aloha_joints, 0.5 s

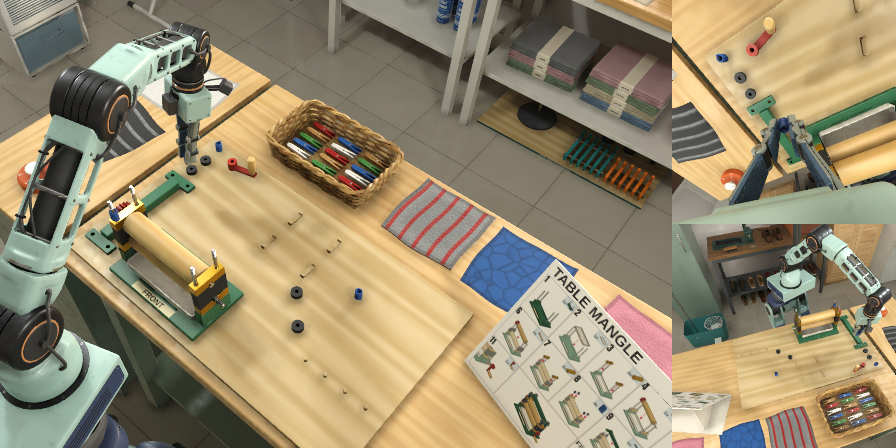R joints 7 43 15 74 -5 71 37, 587 40 167, -14 9 -99, -52 -85 0, 16. Torso joints 416. Base. Camera -270 -619 1253, 58 20 -79, 37 -93 3
[0.129, 0.757, 0.255, 1.300, -0.080, 1.236, 0.648, 0.12, 0.416, 0.000, 0.000, 0.000]

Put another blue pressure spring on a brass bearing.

[0.168, 0.412, 0.282, 1.659, -0.010, 1.225, 0.673, 0.07, 0.415, 0.000, 0.000, 0.000]
